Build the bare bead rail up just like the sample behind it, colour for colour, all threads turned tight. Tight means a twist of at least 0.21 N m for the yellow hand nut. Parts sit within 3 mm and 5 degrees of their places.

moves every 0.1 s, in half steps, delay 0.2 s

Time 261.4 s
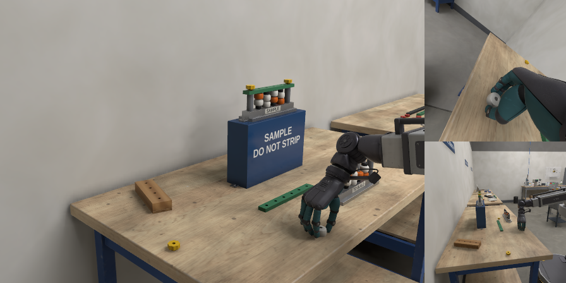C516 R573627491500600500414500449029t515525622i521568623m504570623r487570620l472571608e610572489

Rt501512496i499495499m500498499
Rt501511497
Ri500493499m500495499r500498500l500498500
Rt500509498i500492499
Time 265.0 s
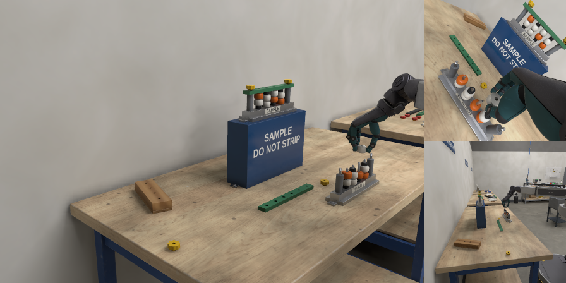C516 R624595570500600500409500541026t515527622i521567623m503568623r487562620l472563608e655546537

Ri500494499
Rt501511497
Ri499493499m500495498
hold
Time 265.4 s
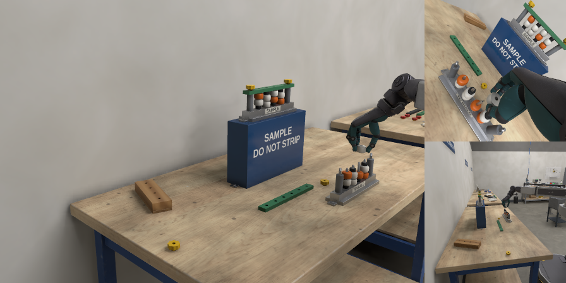C516 R624595570500600500409500541025t515528622i521567623m504568623r487562620l472563608e655546537

R497506496
R496514491
R496518489t500509498i500494499m501496499
R494520489
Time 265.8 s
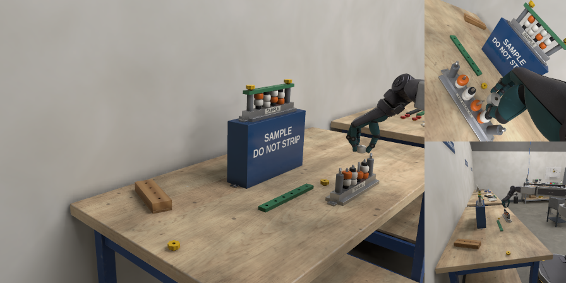C516 R624596570500600500409500541025t515528622i521567623m503568623r487562620l472563608e655547537

R496520493i500495499
R500520498t500508498
R498518502i500496499m500496499
R495516507t501507498
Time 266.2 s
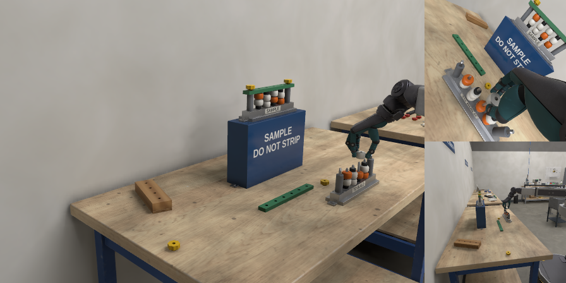C516 R623600567500600500409500541025t515527622i521567623m504568623r487562620l472563608e654550534

R495514507m500497499
R499510504
Rt500509498i499495499m500496499
R500500500
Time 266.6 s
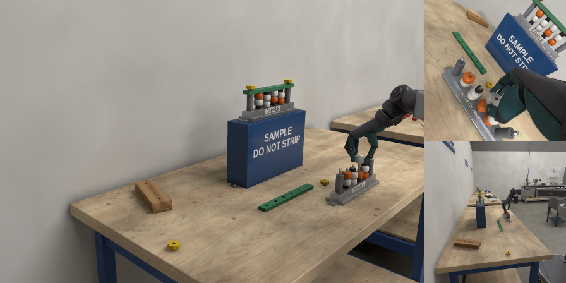C516 R622603568500600500409500541025t515527622i522567623m504568623r487562620l472563608e653553535

R500500500t500510497i499494499
hold
Ri500495499
R500506500t501508498
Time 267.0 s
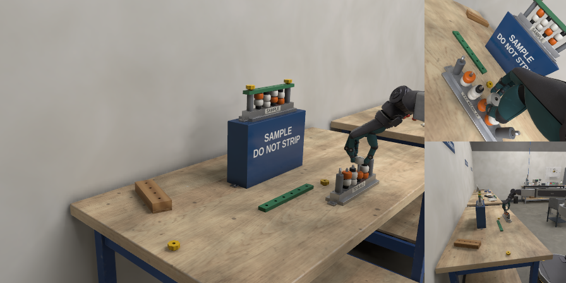C516 R622604568500600500409500541025t515527622i521567623m504568623r487562620l472563608e654554535

R500514500t501507498
R500522502
R500526502t500508498
R500524500t500504499i500498500m500498499
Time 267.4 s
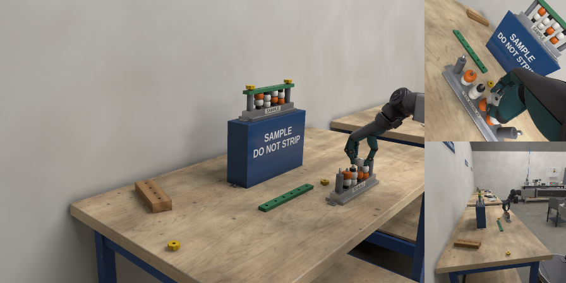C516 R623606568500600500409500541025t515528622i522567623m503568623r487562620l472563608e654555535

R500518500t500501500i500501500m500501500
R500512500t500499500r500501500l500501500
Ri500501500m500501500
Rt500499500i500501500m500501500r500502500l500502500
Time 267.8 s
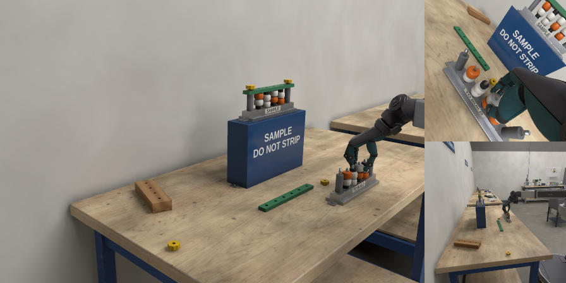C516 R623611568500600500409500541027t515527622i522568623m503569623r487562620l472563608e654559535

R498500502t500499500m500502500r500502500l500502500
Rt500495500i500505500m500505500r500506500l501505500
Rt500494500i500506500m500506500r500508500l501507500
Rr500509500l501510499
Ri499502500m501502500r500508500l500509499
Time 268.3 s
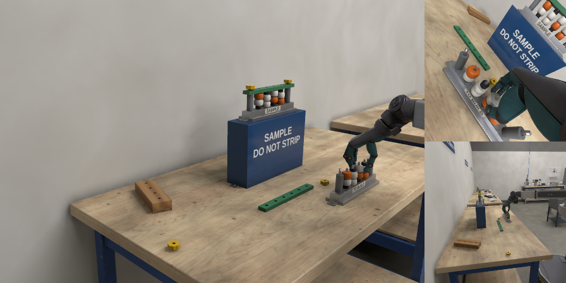C516 R623611568500600500409500541030t515525622i522569623m503570623r487564620l472566608e654560535

hold
R500494500
R500484500
R498466500500502500500t500498500i500503500m500502500r500502500l500502500
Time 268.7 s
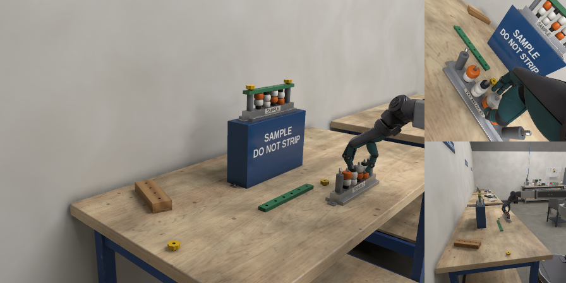C516 R623611568500600500409500541040t515520622i521575623m504576623r487575620l473577607e654560535

R495448497500504500500t500497500r500503500l500503499
R479442486500508500500i500503500
R450450473500516500500
R423470472500518500500
